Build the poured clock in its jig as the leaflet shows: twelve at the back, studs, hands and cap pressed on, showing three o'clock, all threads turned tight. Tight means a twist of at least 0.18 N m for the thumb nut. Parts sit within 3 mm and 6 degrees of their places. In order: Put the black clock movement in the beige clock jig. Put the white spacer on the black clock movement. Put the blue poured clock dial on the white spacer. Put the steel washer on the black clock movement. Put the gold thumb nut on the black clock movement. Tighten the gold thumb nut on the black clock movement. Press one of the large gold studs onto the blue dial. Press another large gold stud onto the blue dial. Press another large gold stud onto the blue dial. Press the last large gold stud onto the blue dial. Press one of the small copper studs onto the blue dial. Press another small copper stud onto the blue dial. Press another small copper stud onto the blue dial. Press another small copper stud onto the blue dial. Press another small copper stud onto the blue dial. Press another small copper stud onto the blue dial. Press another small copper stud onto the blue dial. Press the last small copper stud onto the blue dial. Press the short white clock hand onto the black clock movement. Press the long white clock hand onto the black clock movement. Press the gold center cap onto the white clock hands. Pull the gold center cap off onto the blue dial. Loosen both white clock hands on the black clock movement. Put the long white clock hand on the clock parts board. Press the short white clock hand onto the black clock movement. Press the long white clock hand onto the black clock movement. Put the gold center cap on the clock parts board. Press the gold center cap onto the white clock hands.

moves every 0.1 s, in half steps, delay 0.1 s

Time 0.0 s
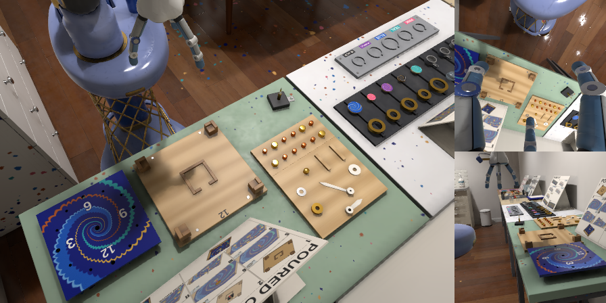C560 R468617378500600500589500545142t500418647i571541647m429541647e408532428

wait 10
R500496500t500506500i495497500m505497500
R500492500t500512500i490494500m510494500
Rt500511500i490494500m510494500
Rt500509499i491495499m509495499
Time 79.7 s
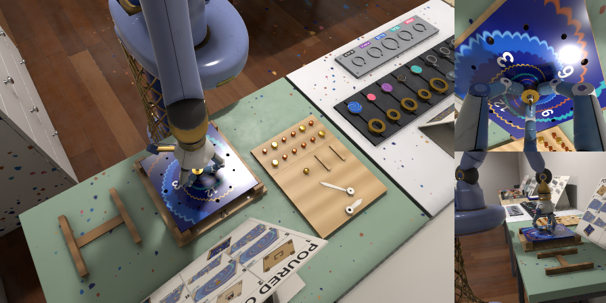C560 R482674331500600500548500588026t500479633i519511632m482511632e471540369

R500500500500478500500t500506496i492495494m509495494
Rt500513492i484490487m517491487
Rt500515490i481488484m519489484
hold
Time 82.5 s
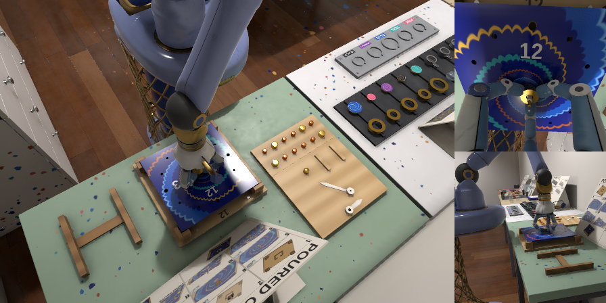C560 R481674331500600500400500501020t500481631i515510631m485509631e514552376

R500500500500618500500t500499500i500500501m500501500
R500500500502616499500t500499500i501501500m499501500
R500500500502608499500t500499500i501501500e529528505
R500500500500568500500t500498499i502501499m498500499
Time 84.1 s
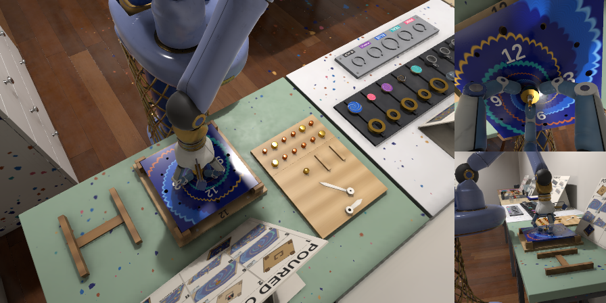C560 R482674331500600500402500518033t500475632i521512632m479513632e516553377

R500498500498382501500
R501498502500384500500
R498498501500382500500e464482493
R498500501500382500500
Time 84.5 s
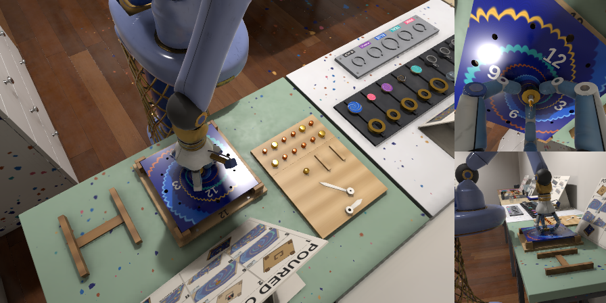C560 R482674331500600500425500434033t500475632i521512632m479513632e507547375

R500500500500384500500
R500500500500382500500
R500498500500384500500
R500498500500382500500
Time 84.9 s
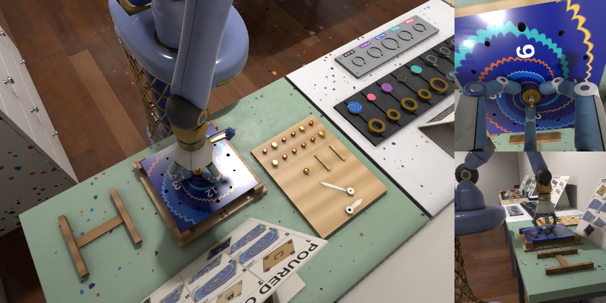C560 R481674331500600500505500400033t500475632i521512632m479513632e498544373

R500498500500382500500
R500500500500384500500
R500500500500382500500e467494494
R500500500500380500500
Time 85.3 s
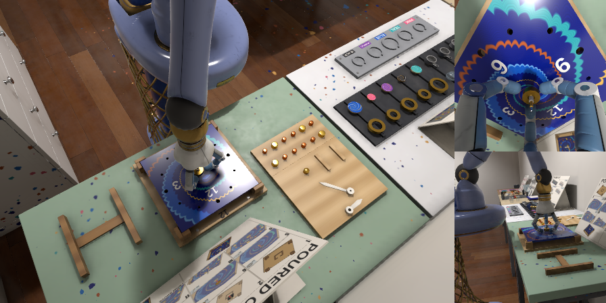C560 R481674331500600500581500441033t500475632i521512632m479513632e489541372

R500500500500384500500
R500498500500384500500
R500498500500382500500t500503500i498499500m502498500
R500500500497382499500t500505500i496498500m504497500
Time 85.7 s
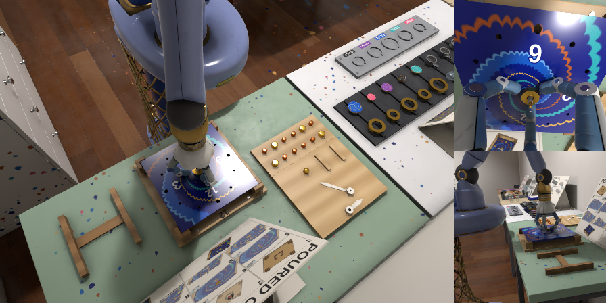C560 R481674331500600500596500527033t500475632i521512632m479513632e481540370

R500500500499384498500t500505500e465500496
R500498500500384500500t500504500i496498500m504498500
R500500500500390500500t500498500i498499500m501500500
R498500501500432500500t500505496i492495494m509496494
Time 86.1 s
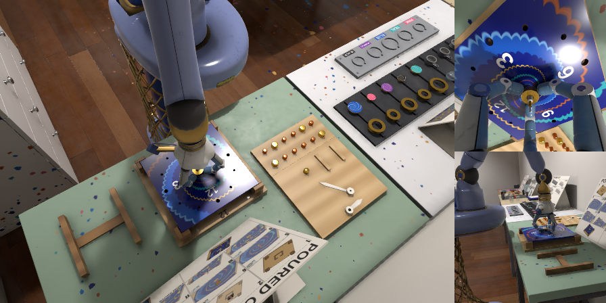C560 R482674331500600500539500592025t500480633i518511632m482510633e473540369

Rt500511492i484489487m517491487
Rt500514491i482488485m519489485
Rt500510494i486491490m514492490
Ri487492491m513492491
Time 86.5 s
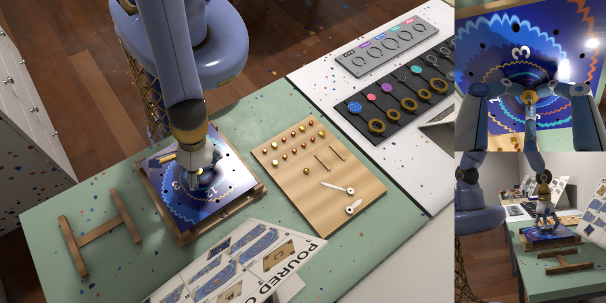C560 R481675331500600500509500600020t500481631i515509631m485509630e470541369

hold
R500496500
hold
Ri488492491m512492491
hold
Ri489492492m511492492
hold
R500498500500526500500
